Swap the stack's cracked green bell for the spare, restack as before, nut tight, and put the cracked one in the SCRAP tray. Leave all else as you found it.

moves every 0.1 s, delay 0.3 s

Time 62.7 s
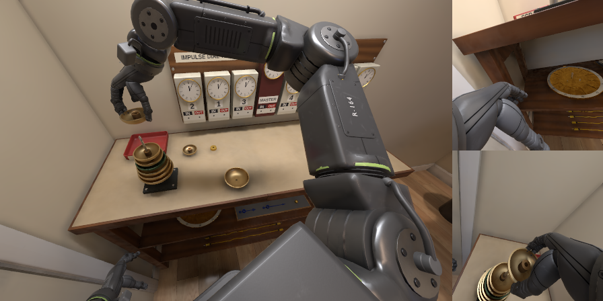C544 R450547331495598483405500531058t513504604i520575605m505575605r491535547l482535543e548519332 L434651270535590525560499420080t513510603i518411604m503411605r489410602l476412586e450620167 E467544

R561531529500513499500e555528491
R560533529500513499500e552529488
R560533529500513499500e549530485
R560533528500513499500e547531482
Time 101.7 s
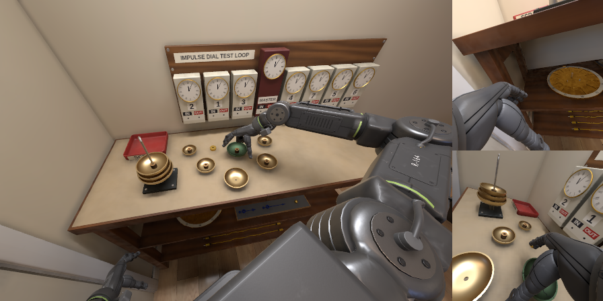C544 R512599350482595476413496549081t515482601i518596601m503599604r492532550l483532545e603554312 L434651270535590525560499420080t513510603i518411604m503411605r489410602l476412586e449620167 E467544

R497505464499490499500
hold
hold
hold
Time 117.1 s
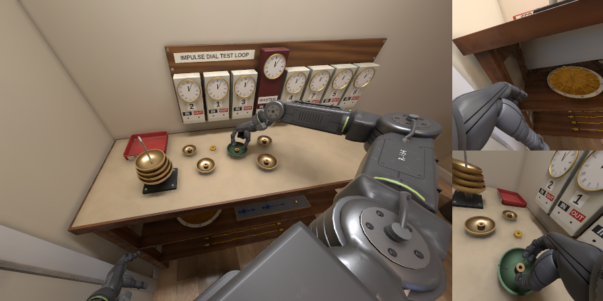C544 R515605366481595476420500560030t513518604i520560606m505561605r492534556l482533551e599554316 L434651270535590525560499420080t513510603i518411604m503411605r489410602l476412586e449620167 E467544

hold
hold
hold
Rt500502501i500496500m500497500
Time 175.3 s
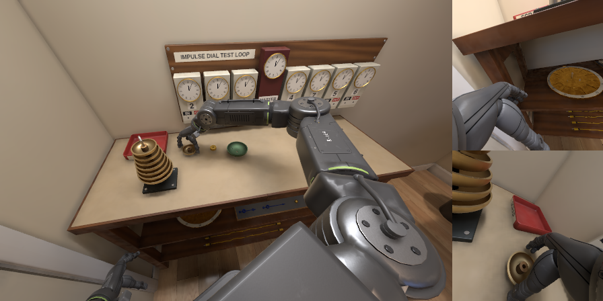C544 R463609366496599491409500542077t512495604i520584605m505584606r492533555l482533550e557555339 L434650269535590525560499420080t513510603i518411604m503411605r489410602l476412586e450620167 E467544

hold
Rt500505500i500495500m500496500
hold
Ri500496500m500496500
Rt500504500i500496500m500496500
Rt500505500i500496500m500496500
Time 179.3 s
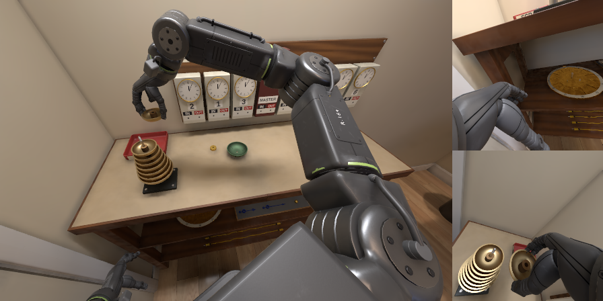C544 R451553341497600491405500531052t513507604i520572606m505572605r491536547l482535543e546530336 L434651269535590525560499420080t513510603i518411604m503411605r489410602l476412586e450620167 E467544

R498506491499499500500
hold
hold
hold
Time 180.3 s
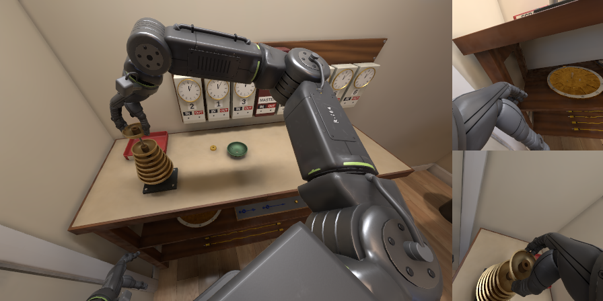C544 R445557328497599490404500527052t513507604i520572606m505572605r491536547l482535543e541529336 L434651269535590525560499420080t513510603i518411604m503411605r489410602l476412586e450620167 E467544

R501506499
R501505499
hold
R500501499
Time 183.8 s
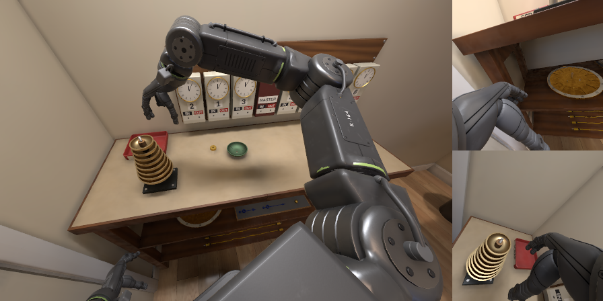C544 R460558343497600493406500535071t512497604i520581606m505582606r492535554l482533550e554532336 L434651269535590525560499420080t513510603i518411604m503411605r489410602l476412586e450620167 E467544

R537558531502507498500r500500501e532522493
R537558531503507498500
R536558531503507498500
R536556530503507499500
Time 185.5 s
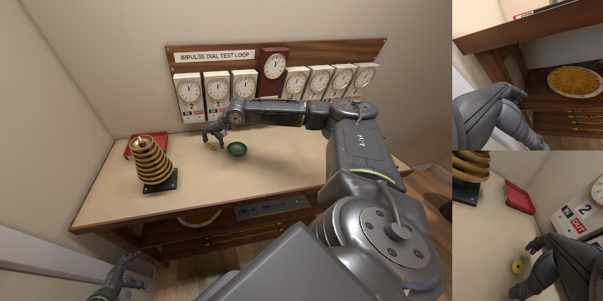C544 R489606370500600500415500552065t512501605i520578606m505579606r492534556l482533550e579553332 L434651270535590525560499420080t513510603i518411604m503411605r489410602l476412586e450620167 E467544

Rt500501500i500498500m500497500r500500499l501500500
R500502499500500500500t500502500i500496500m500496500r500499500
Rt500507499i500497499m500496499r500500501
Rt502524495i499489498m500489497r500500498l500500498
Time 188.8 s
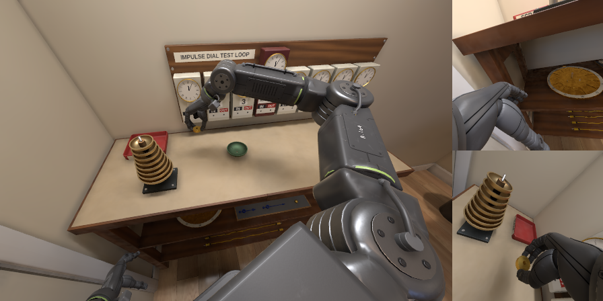C544 R476576358500600500403500523020t513525604i520559605m505556604r491535547l482535543e570543335 L434651270535590525560499420080t513510603i518411604m503411605r489410602l476412586e450620167 E467544

R464456465500476500500e458476501
R461467463500476500500e456477499
R459478461500476500500e454482498
R457491460500477501500e454489498
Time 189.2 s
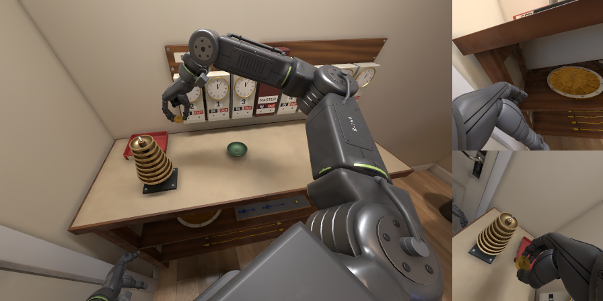C544 R465560349500600500400500496020t513525604i520559605m505556604r491535547l482535543e558536337 L434651270535590525560499420080t513510603i518411604m503411605r489410602l476412586e450620167 E467544

R459503462499479501500
R469516471499485501500
R482524481500491500500
R492520491
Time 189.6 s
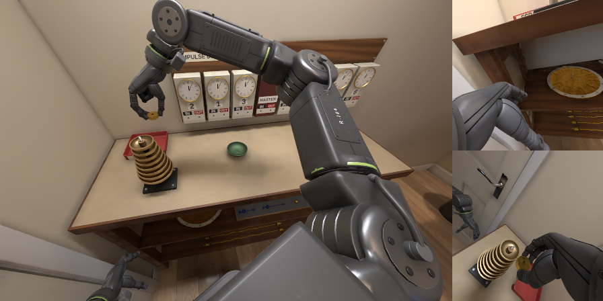C544 R453551337501600501405501470020t513525604i520559605m505556604r491535547l482535543e544530336 L434651270535590525560499420080t513510603i518411604m503411605r489410602l476412586e450620167 E467544

R498512496500498500500
hold
hold
hold
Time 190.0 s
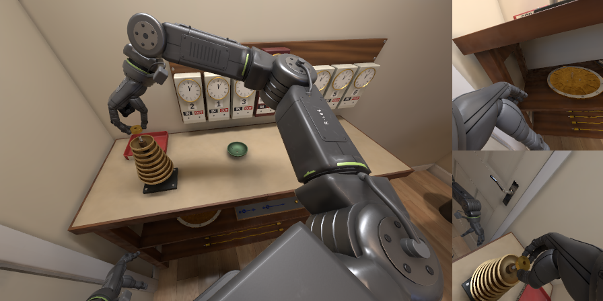C544 R445557330501600500410501457020t513525604i520559605m505556604r491535547l482535543e536532337 L434651269535590525560499420080t513510603i518411604m503411605r489410602l476412586e450620167 E467544

R501500499
hold
R501502499
R501504500
R501506500
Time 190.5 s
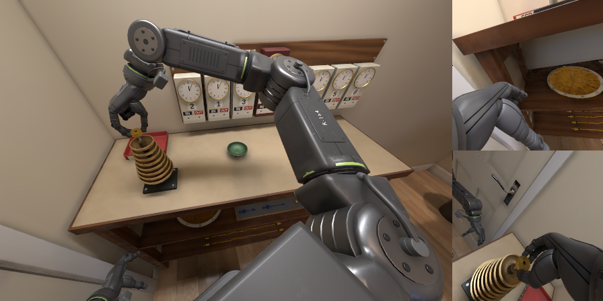C544 R444558329500600500410500456020t513525604i520559605m505556604r491535547l482535543e536533337 L434651269535590525560499420080t513510603i518411604m503411605r489410602l476412586e450620167 E467544

R501506500
R501506499
R501506499
R501507499
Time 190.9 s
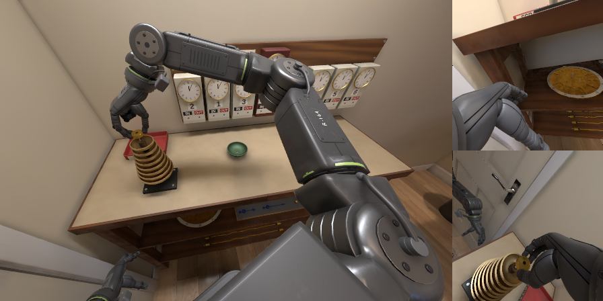C544 R445560329500600500410500456020t513525604i520559605m505556604r491535547l482535543e536533337 L434651269535590525560499420080t513510603i518411604m503411605r489410602l476412586e450620167 E467544

R500507499
hold
hold
Rt500518494i497488497m501495498r500501500
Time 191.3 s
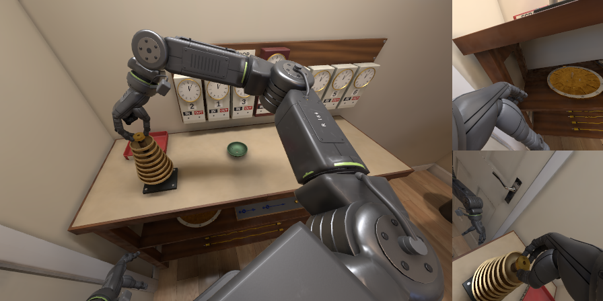C544 R445562329500600500410500456020t514525604i521559605m505556604r491535547l482535543e536535337 L434651269535590525560499420080t513510603i518411604m503411605r489410602l476412586e450620167 E467544

hold
hold
R501501499500510500500
R501501499500521500500
R501500499500529500500e515485497
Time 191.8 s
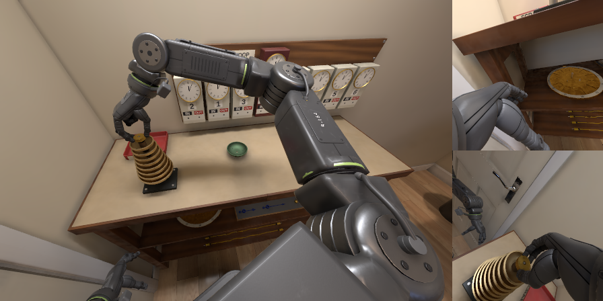C544 R444563329500600500410500456020t513525604i519559605m505556604r491536547l482535543e536535338 L434651270535590525560499420080t513510603i518411604m503411605r489410602l476412586e450620167 E467544

R500500500500531501500
R500500500500524501500t503518494i499490498
hold
hold
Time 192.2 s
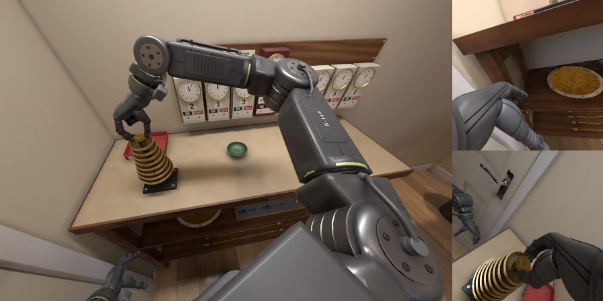C544 R445563329500600500404500472020t511525604i519559605m506556604r491536547l482535543e539533337 L434651270535590525560499420080t513510603i518411604m503411605r489410602l476412586e450620167 E467544

hold
hold
Rt504519494
R500499499
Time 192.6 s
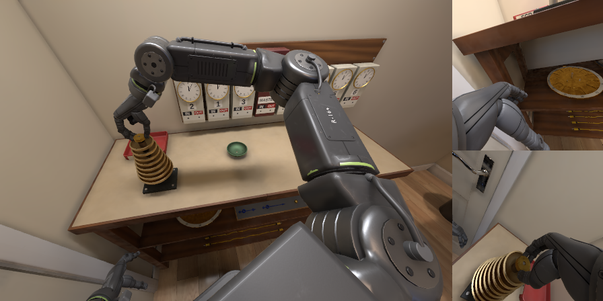C544 R444563329500600500400500492020t511524604i519558605m506556604r491536547l482535543e541530337 L434651270535590525560499420080t513510603i518411604m503411605r489410602l476412586e450620167 E467544

hold
hold
hold
hold
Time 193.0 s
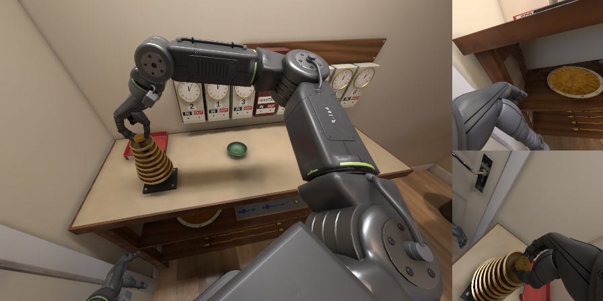C544 R445563329500600500400500493020t512524604i519558605m506556604r491536547l482535543e541530337 L434651270535590525560499420080t513510603i518411604m503411605r489410602l476412586e450620167 E467544

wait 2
Rt505519493m499495499
Rt505518494
Rt502509498i500495499m500498499
Rt499500500i500499500m501500500
Rt499499500i500501500m501501500
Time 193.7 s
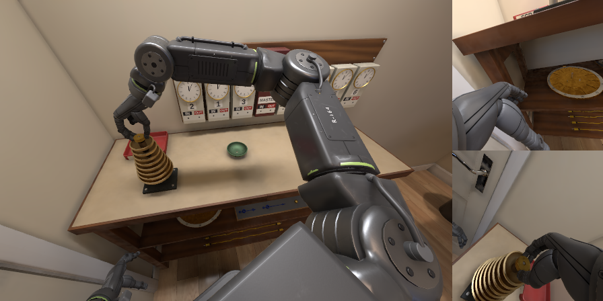C544 R445563329500600500400500493020t513524604i519559605m506556604r491536547l482535543e541530336 L434651270535590525560499420080t513510603i518411604m503411605r489410602l476412586e450620167 E467544

Rt499499500i500502500m500502500
Rt500499500i500503500m500503500
Rt500498500i500504500m500504500
Rt500489500i500509500m500509500r500500502l500500502
Rt500487500i500508500m500509501r500500503l501498504
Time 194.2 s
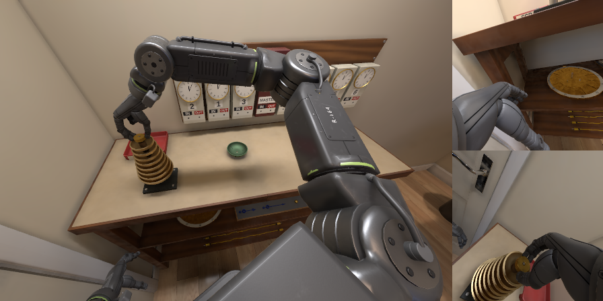C544 R445563329500600500400500493025t512522604i519560605m506558604r491536547l482535543e541530336 L434651270535590525560499420080t513510603i518411604m503411605r489410602l476412586e450620167 E467544

Rt500490500i500505500m499507501r500497504l500499503
Rr500498505l500499504
Rt501499500i501500500r500500503l500499503
Rm500501500r500501503
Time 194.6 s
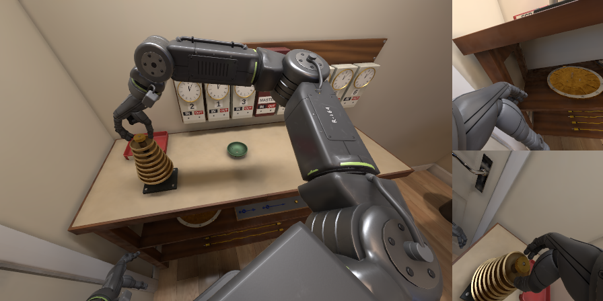C544 R445563329500600500400500493044t512511605i519569605m506567605r491536550l482534546e541530336 L434651270535590525560499420080t513510603i518411604m503411605r489410602l476412586e450620167 E467544

Rr500500502
Rl501500501
hold
hold
hold
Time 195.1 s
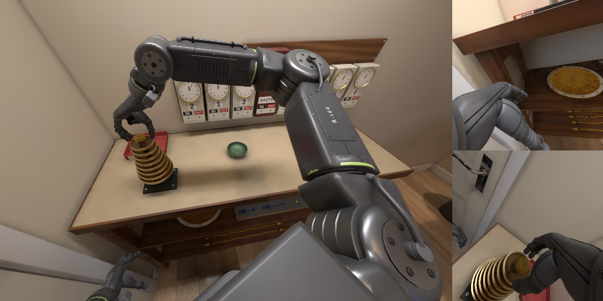C544 R445563329500600500400500493048t513509605i520569605m505570605r491534555l482533550e541530336 L434651270535590525560499420080t513510603i518411604m503411605r489410602l476412586e450620167 E467544

R499500498
R490501493
R481502488
R478501486
R480501488
R483500493500500500500
R484500499t500509500
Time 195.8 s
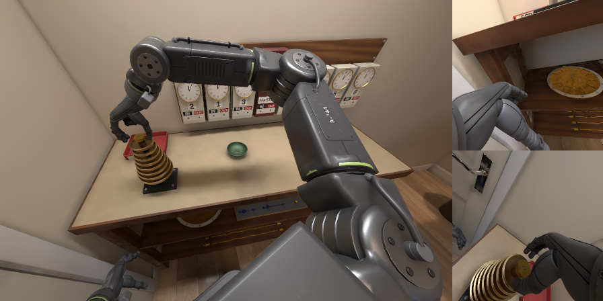C544 R442563328500600500400500493048t513509605i520569605m505570605r491534555l482533550e539529336 L434651269535590525560499420080t513510603i518411604m503411605r489410602l476412586e450620167 E467544

R486500505t498512500
R489501511t495514500
R495501514t491514500
R501501517t490512500
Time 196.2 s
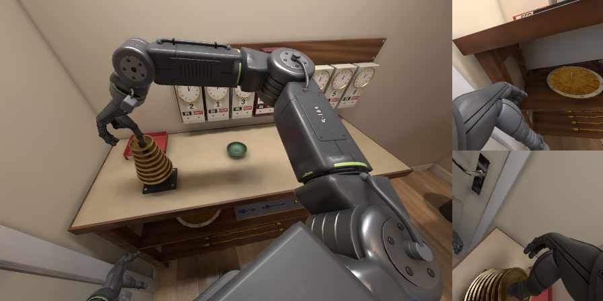C544 R436563325500600500400500493057t517500604i520569605m505570605r491534555l482533550e532529336 L434651270535590525560499420080t513510603i518411604m503411605r489410602l476412586e450620167 E467544

R507501516t488507500
R512501512t486500500
R516500506t488495500
R517500499t492491500e515497501
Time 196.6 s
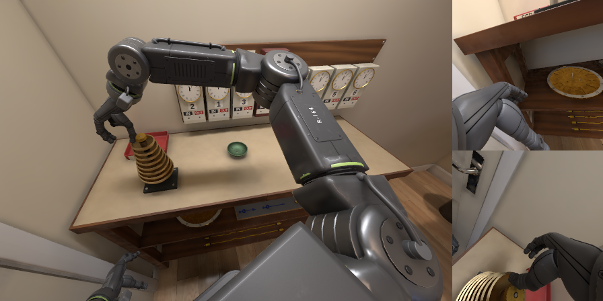C544 R434563329500600500400500494041t520516604i520569605m505570605r491534555l482533550e531530336 L434651270535590525560499420080t513510603i518411604m503411605r489410602l476412586e450620168 E467544

R515499493t497490500e513495500
R511499489t501491500e510496500
R505500486t504492501
R500500485t507495501
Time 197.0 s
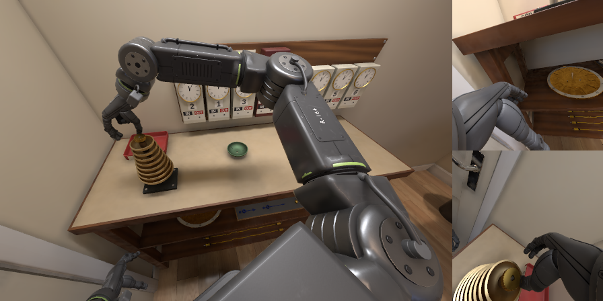C544 R438563331500600500400500493040t505517604i520569605m505570605r491534555l482533550e534530336 L434651269535590525560499420080t513510603i518411604m503411605r489410602l476412586e450620167 E467544

R495500486t509498501
R490499488t511501501
R487499493t511506501
R484499498t510509501
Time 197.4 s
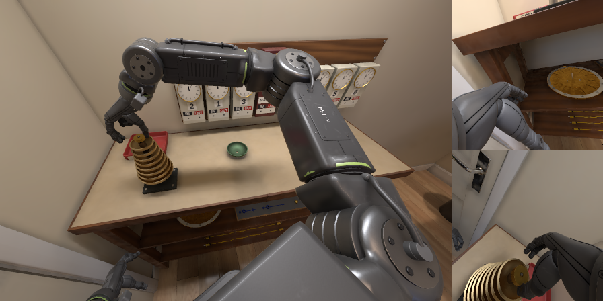C544 R440564327500600500400500493052t503505603i520569605m505570605r491534555l482533550e536529336 L434651269535590525560499420080t513510603i518411604m503411605r489410602l476412586e450620167 E467544

R485500504t505512500
R488500510t500514500
R494500513t496514500
R500500515t492512500
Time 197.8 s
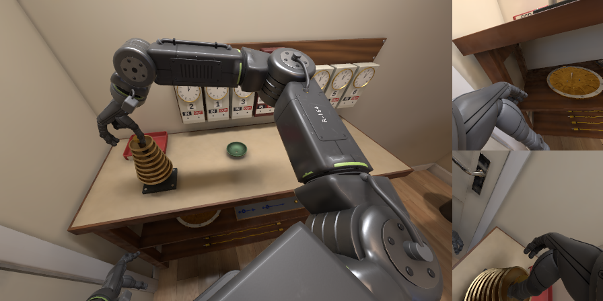C544 R436563325500600500400500493058t517499604i520569605m505570605r491534555l482533550e533529335 L434651270535590525560499420080t513510603i518411604m503411605r489410602l476412586e450620167 E467544

R506501515t488508500
R511501513t487502500
R515501507t488496501
R517501501t490490501
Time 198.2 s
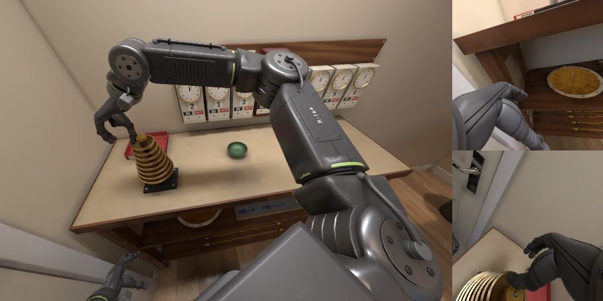C544 R434563328500600500400500493043t525514604i520569605m505570605r491534555l482533550e531530336 L434651270535590525560499420080t513510603i518411604m503411605r489410602l476412586e450620168 E467544

R516501494t493486501
R513500489t498484501
R507500485t503485501e505495499
R501499484t507489501
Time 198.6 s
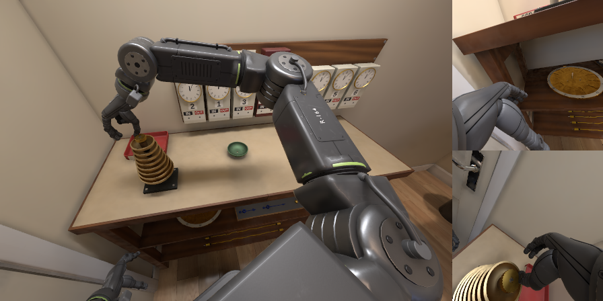C544 R437564331500600500400500493034t509523603i520569605m505570605r491534555l482533550e534531336 L434651269535590525560499420080t513510603i518411604m503411605r489410602l476412586e451620167 E467544

R495499485t509494501
R490499488t509499501
R487499494t508504501
R485500500t506507501
